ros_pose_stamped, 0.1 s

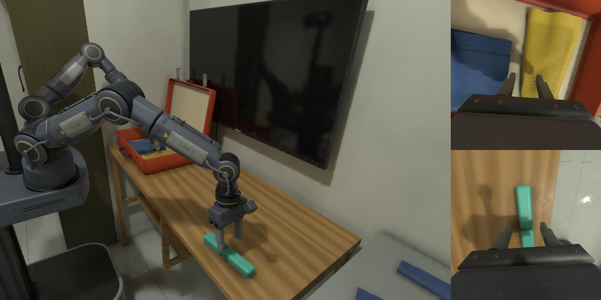R 433 -672 67, 1 -14 -99, -99 -13 0, 61. L 534 105 56, 18 -16 -97, 3 -98 17, 43. Base. Camera 64 -1089 581, 57 72 -39, 80 -60 6
right_pose: {position: {x: 0.4332, y: -0.6725, z: 0.0669}, orientation: {x: 0.749, y: -0.659, z: 0.052, w: 0.048}}
right_gripper: {position: 0.0605}
left_pose: {position: {x: 0.5336, y: 0.1051, z: 0.0564}, orientation: {x: 0.992, y: 0.024, z: 0.089, w: 0.085}}
left_gripper: {position: 0.0433}
base: {forward: 0.0000, left: 0.0000, turn_left: 0.000}

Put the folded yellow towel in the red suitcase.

right_pose: {position: {x: 0.4331, y: -0.6725, z: 0.0669}, orientation: {x: 0.749, y: -0.659, z: 0.052, w: 0.048}}
left_pose: {position: {x: 0.5332, y: 0.1055, z: 0.0561}, orientation: {x: 0.992, y: 0.024, z: 0.088, w: 0.084}}
left_gripper: {position: 0.0404}
base: {forward: 0.0000, left: 0.0001, turn_left: 0.000}
